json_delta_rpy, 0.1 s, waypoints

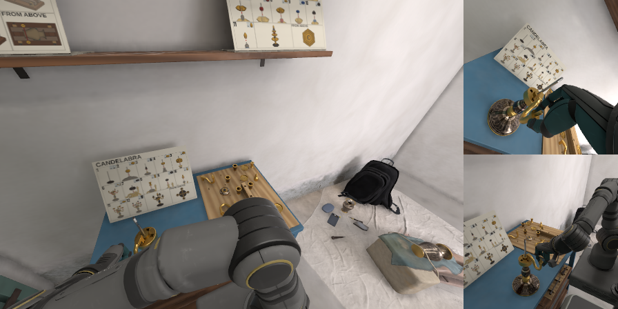R 264 332 237, 10 -6 -99, 96 -27 12, 6, tips 16 25 104, 15 51 105, 5 37 53. Base. Camera 21 128 708, 76 -29 -59, -36 -93 0

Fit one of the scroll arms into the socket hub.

{"arm": {"position": {"x": 0.0, "y": 0.0, "z": -6.0}, "rotation": {"roll": -0.2, "pitch": 0.0, "yaw": 0.8}, "grip": 0.00, "thumb": {"thumb_x": 2.5, "thumb_y": 24.0, "thumb_z": -10.0}, "index": {"index_x": 2.0, "index_y": -22.3, "index_z": -11.2}, "middle": {"middle_x": 0.0, "middle_y": 0.1, "middle_z": 0.0}}, "base": {"forward": 0.3, "left": 0.4, "turn_left": 0.0}}
